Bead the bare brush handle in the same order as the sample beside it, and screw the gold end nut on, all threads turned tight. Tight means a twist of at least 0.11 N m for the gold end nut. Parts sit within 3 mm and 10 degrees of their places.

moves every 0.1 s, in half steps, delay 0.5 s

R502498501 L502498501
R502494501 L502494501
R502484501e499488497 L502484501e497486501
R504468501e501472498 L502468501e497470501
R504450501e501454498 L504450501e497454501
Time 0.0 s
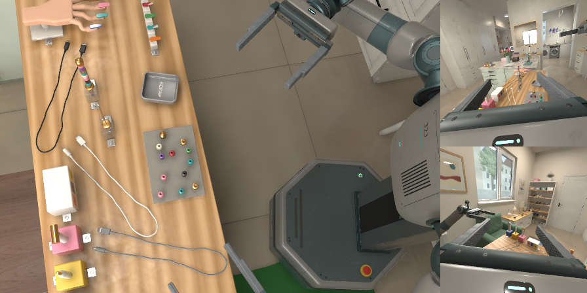C570 R540712369433507426427507568128e598775468 L509740269443507582582500557128e608789188

R504436501e496440499 L504436501e494442500
R504434501e494438498 L504432501e494440500
R502436501e494440498 L502436501e494440500
R502442501e497446497 L502440501e495444503
R503440499e497444497 L502440501e495444503
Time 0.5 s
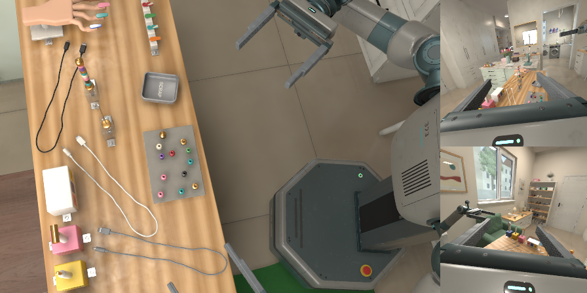C570 R540709369433507426427507568128e597771468 L509737269443507582582500557128e608785188

R503442499e499446497 L504440499e497444503
R504440501e500444500 L504440499e497444501
R504444501e503448499 L504444501e499446502
R504442501e501446498 L502442501e497444501
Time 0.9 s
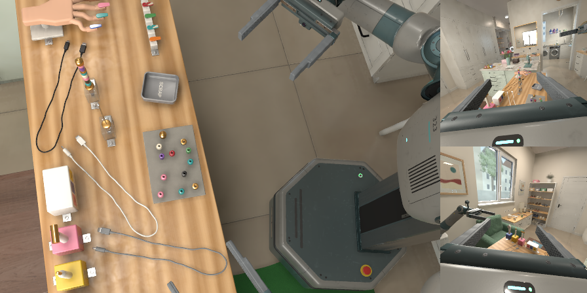C570 R540698369433507426427507568128e597761468 L509726269443507582582500557128e608775188

R502442501e501446498 L502442501e497444503
R502448501e504450499 L502446501e499448504
R502460501e509462499 L502460501e503458505
hold
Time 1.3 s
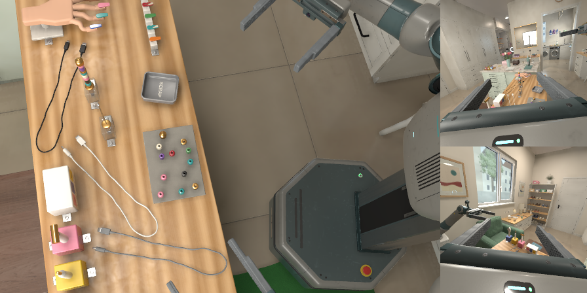C570 R540690369433507426427507568128e596752468 L509718269443507582582500557128e608766188

L504490501
hold
L502496501
hold
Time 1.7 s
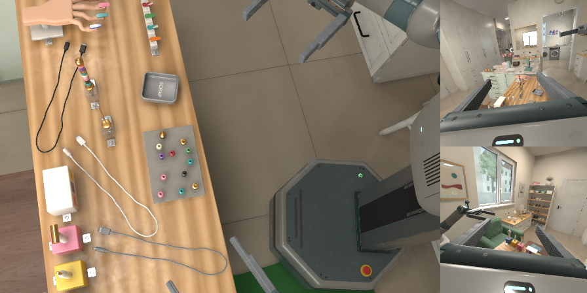C570 R540681369433507426427507568128e597743468 L509708269443507582582500557128e608758188

hold
hold
B504500503
B514500511
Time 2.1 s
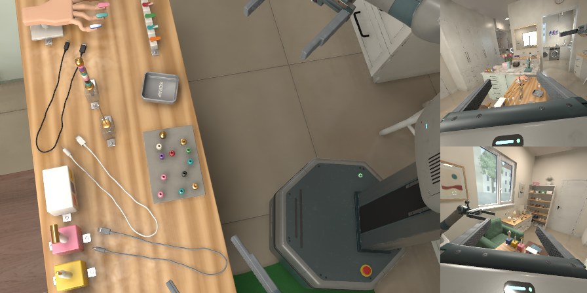C570 R540680369433507426427507568128e598742468 L509708269443507582582500557128e609756188

B528501523
B540501532
B548501538
B550501539
B546502536
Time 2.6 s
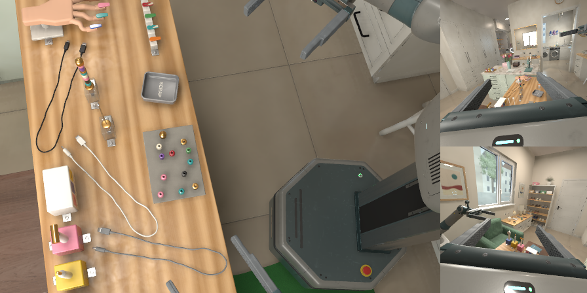C570 R540679369433507426426507567128e594742468 L509707268443507582582500557128e608756188

B537502529
B524501520
hold
hold
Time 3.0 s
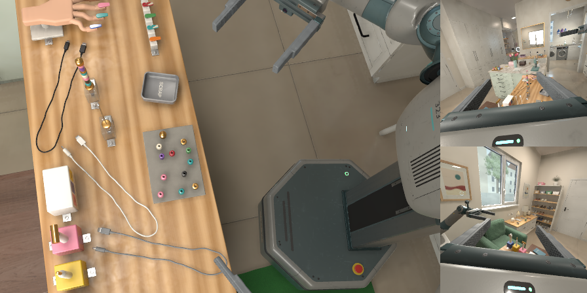C570 R515680354441507419420508559128e562742459 L496708251435507575575499566128e604756182

hold
hold
hold
hold
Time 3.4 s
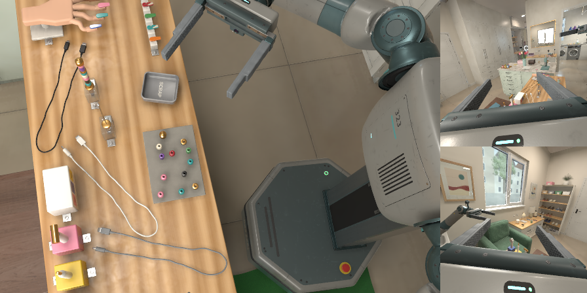C570 R503680344446507416416507554128e544742452 L490708240430507571571499570128e603756178

hold
hold
hold
hold
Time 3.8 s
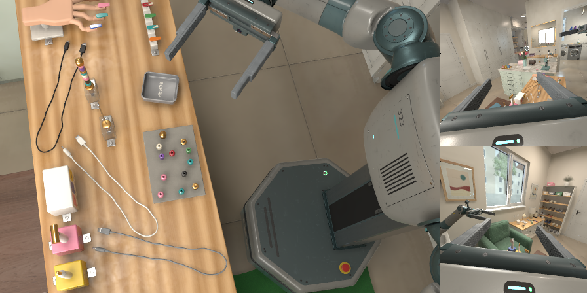C570 R506679345446507416416507554128e544742452 L492707241430507571571500570128e603756178

hold
hold
hold
R499510497503500499460
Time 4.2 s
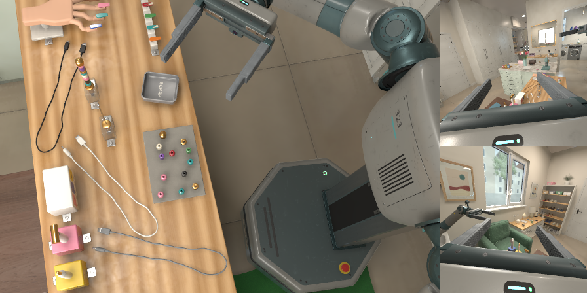C570 R505679345446507416416507554128e544742452 L491707240430507571571500570128e603756178

R496526494504500499460
R486560487508500496460
R475590479512500496460
R470618475515500492466
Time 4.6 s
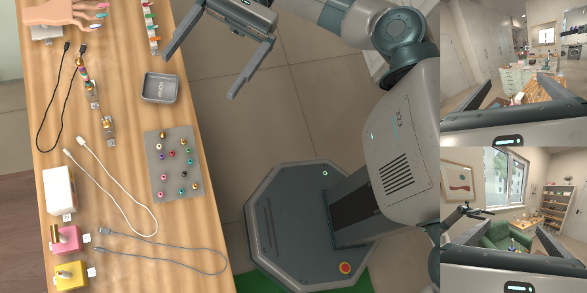C570 R505679345446507416416507554128e544742452 L491707241430507571571500570128e603756178

R471634473518498491500
R479644476518498491500
R484650478518498491500
R494654481518500491500
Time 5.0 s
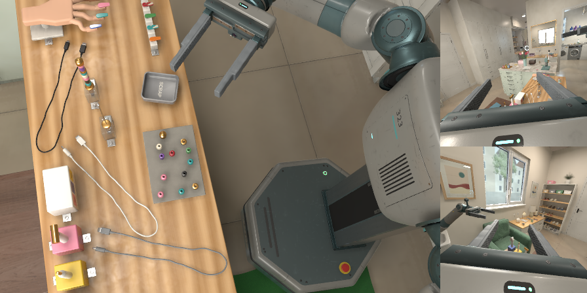C570 R503685343446510416416507554070e546746451 L491707241430507571571500570128e603756178

R499654485520500490500
R506654489523500489500e547542503
R511656493525498487500e544534507
R518656498525498487500e545532509
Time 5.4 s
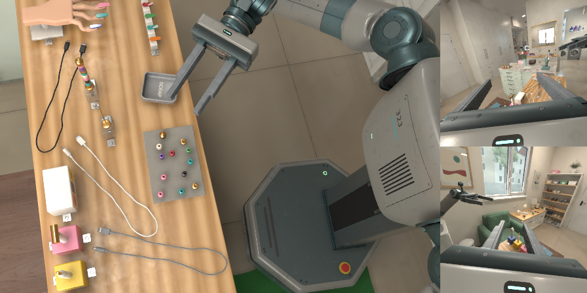C570 R498706339448520417416506554050e552756450 L491707240430507571571500570128e603756178

R523656501525498487500e549534506
R527652503523500489500e551536505
R530652504523500489500
R532652505520500490500
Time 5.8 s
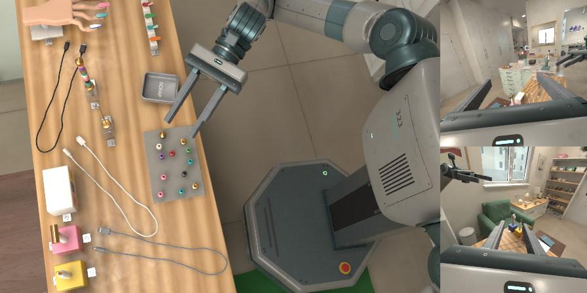C570 R497731336450532420416504554050e560764450 L491707240430507571571500570128e603756178

R532652505520498490500
R532650505520498490500
R532648505523498489500
R531632502523500489500
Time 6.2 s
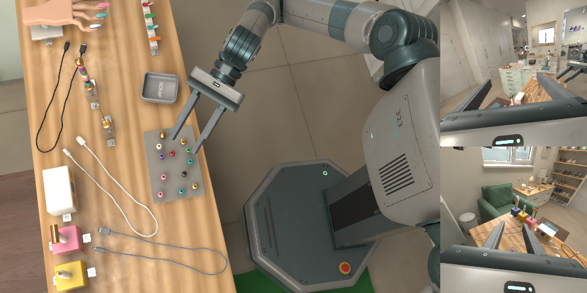C570 R501756336453545424416503554050e569770451 L491707241430507571571500570128e603756178

R528616497520500490500
R530606487518500491500
R529602478513500494500e519534468
R526582473510500495500e515532467
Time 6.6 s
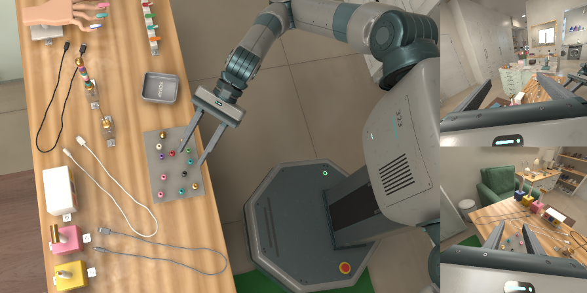C570 R506784337457557430416502554050e578776450 L491707241430507571571500570128e603756178

R521558475508500496500
R514530484
hold
hold
